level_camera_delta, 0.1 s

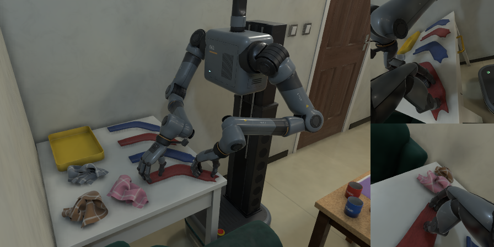R -121 679 864, 0 100 0, -78 0 -63, 37, tips 17 20 124, 26 74 125, 6 74 125, -15 74 121. L 89 679 887, 0 100 0, 91 0 -42, 37, tips 17 -20 124, 26 -73 125, 6 -74 124, -15 -74 121. Base. Camera 1477, 0 46 89, 100 0 0

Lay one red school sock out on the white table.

R500504500500500500499t500500500i500499500m500500500r500500500 L500503500500500500501t500500500i500500500m500500500r500500500 B500500500
